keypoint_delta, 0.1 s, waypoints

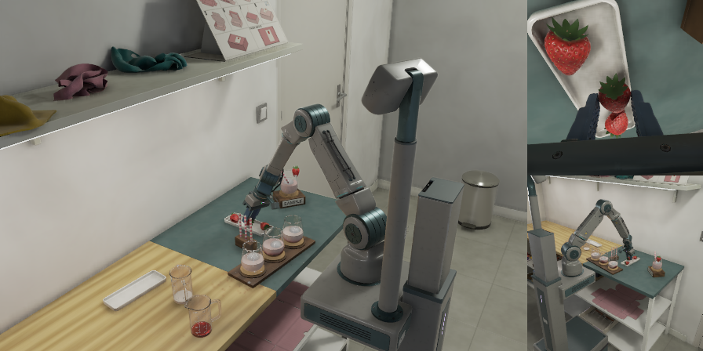R -79 969 1704, -40 91 13, -67 -19 -72, 35. Base. Camera 1015, -1 42 91, 100 2 0

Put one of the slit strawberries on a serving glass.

R488431490522508476526511485 B500500500
